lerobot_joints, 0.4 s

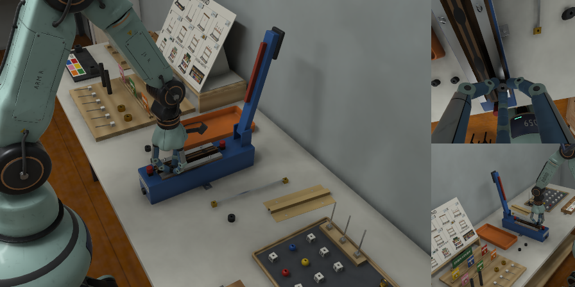R joints -6 14 132 -2 26 142, 332 35 101, 0 0 -100, -70 -71 0, 15, tips 0 -16 147, 13 8 147, -13 7 147. Torso joints 268. Base. Camera 13 -769 863, 39 68 -62, 87 -49 0
{"j1.pos": -5.7, "j2.pos": 13.6, "j3.pos": 131.9, "j4.pos": -1.6, "j5.pos": 26.3, "j6.pos": 141.5, "grip.pos": 10, "thumb_x.pos": 0.0, "thumb_y.pos": -16.2, "thumb_z.pos": 146.7, "index_x.pos": 13.0, "index_y.pos": 7.8, "index_z.pos": 146.6, "middle_x.pos": -13.0, "middle_y.pos": 7.3, "middle_z.pos": 146.8, "t1.pos": 267.5, "forward.pos": 0.0, "left.pos": 0.0, "turn_left.pos": 0.0}

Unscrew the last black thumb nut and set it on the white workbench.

{"j1.pos": -5.9, "j2.pos": 13.6, "j3.pos": 131.7, "j4.pos": -1.8, "j5.pos": 26.5, "j6.pos": 87.1, "grip.pos": 0, "thumb_x.pos": 0.0, "thumb_y.pos": -3.5, "thumb_z.pos": 140.3, "index_x.pos": -1.2, "index_y.pos": -0.6, "index_z.pos": 137.2, "middle_x.pos": 3.4, "middle_y.pos": -2.2, "middle_z.pos": 136.5, "t1.pos": 267.5, "forward.pos": 0.0, "left.pos": 0.0, "turn_left.pos": 0.0}
